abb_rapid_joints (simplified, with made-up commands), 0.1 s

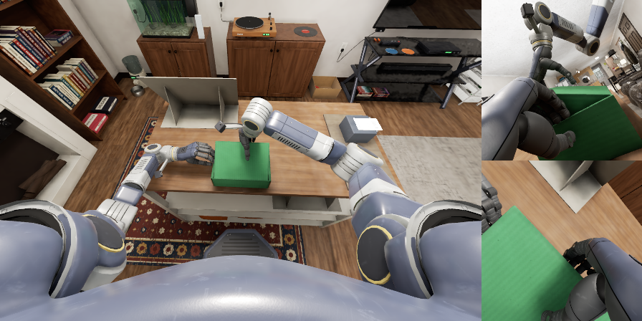R joints 20 58 -77 93 42 -91 54, 441 -19 947, -29 -4 -96, 94 16 -29, 72, tips 15 4 124, 21 92 125, 4 90 125, -13 90 121, -28 91 109. L joints 49 37 -66 45 127 -97 -108, 419 127 894, -8 -82 -56, -5 57 -82, 18, tips 15 -30 125, 21 -63 125, 4 -63 125, -13 -64 122, -28 -66 109. Torso joints 635. Base. Head 0 60. Camera 70 -1 1484, 52 0 -86, 0 -100 0
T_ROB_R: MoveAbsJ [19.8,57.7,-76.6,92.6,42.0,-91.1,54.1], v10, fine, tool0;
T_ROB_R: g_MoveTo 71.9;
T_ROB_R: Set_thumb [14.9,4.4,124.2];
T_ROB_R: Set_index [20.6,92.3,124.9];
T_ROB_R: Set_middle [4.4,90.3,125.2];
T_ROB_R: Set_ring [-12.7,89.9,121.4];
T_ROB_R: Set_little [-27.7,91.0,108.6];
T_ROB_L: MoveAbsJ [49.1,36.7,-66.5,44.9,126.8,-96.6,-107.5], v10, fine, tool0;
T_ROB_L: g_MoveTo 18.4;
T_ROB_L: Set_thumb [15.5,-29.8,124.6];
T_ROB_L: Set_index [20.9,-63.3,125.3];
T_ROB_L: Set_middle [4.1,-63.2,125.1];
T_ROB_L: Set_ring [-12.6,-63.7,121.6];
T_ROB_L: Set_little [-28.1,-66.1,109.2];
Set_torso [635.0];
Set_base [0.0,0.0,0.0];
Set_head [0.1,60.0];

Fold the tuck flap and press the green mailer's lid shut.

T_ROB_R: MoveAbsJ [22.7,55.3,-81.3,94.8,35.7,-85.6,56.2], v200, fine, tool0;
T_ROB_R: g_MoveTo 68.3;
T_ROB_R: Set_thumb [15.0,4.5,124.3];
T_ROB_R: Set_index [20.6,86.4,124.9];
T_ROB_R: Set_middle [4.4,88.3,125.2];
T_ROB_R: Set_ring [-12.6,90.0,121.9];
T_ROB_R: Set_little [-27.8,91.2,108.6];
T_ROB_L: MoveAbsJ [48.5,36.7,-67.0,43.5,125.5,-95.6,-107.1], v100, fine, tool0;
T_ROB_L: g_MoveTo 3.6;
T_ROB_L: Set_index [20.5,-62.2,125.4];
T_ROB_L: Set_middle [4.7,-45.3,116.5];
T_ROB_L: Set_ring [-11.1,-48.6,116.6];
T_ROB_L: Set_little [-28.0,-66.2,109.2];
Set_base [0.0,-0.1,0.0];
Set_head [0.2,59.9];
